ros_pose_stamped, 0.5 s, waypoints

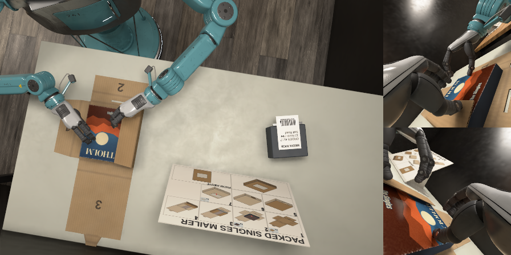R 560 -110 62, 60 21 -77, 73 26 63, 44, tips 15 18 125, 21 77 125, 4 77 125. L 545 13 71, 21 -58 -79, -27 74 -62, 43, tips 17 -19 124, 21 -77 125, 4 -77 125. Base. Camera 723 210 1160, -7 2 -100, 29 96 0
right_pose: {position: {x: 0.5602, y: -0.1096, z: 0.0619}, orientation: {x: 0.543, y: 0.769, z: 0.276, w: 0.194}}
right_gripper: {position: 0.0441}
right_thumb: {thumb_x: 0.0155, thumb_y: 0.0179, thumb_z: 0.1246}
right_index: {index_x: 0.0211, index_y: 0.0770, index_z: 0.1252}
right_middle: {middle_x: 0.0042, middle_y: 0.0771, middle_z: 0.1249}
left_pose: {position: {x: 0.5447, y: 0.0126, z: 0.0708}, orientation: {x: -0.162, y: 0.932, z: -0.321, w: 0.056}}
left_gripper: {position: 0.0429}
left_thumb: {thumb_x: 0.0172, thumb_y: -0.0189, thumb_z: 0.1242}
left_index: {index_x: 0.0211, index_y: -0.0765, index_z: 0.1254}
left_middle: {middle_x: 0.0044, middle_y: -0.0770, middle_z: 0.1251}
base: {forward: 0.0000, left: 0.0000, turn_left: 0.000}

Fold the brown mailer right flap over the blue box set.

right_pose: {position: {x: 0.5479, y: -0.1749, z: 0.0785}, orientation: {x: 0.544, y: 0.770, z: 0.274, w: 0.191}}
right_gripper: {position: 0.0515}
right_thumb: {thumb_x: 0.0148, thumb_y: 0.0126, thumb_z: 0.1240}
right_index: {index_x: 0.0210, index_y: 0.0771, index_z: 0.1252}
right_middle: {middle_x: 0.0042, middle_y: 0.0771, middle_z: 0.1248}
left_pose: {position: {x: 0.5447, y: 0.0125, z: 0.0588}, orientation: {x: -0.162, y: 0.931, z: -0.321, w: 0.056}}
left_gripper: {position: 0.0484}
left_thumb: {thumb_x: 0.0143, thumb_y: -0.0139, thumb_z: 0.1247}
left_middle: {middle_x: 0.0044, middle_y: -0.0771, middle_z: 0.1251}
